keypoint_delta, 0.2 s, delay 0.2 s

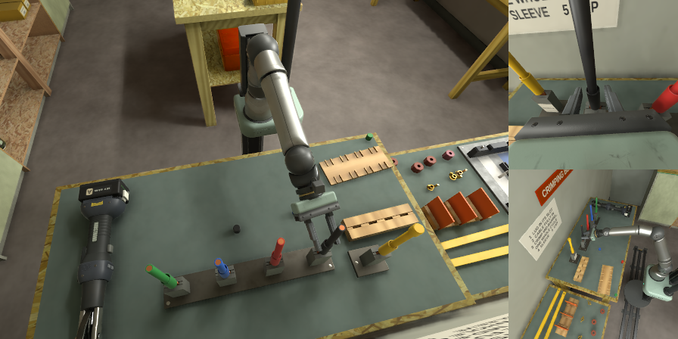R 191 673 198, 30 41 -86, -95 0 -33, 41. Base. Camera 1938, 1 85 53, 100 -1 0

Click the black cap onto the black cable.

R482482541500502501501501500 B500500500
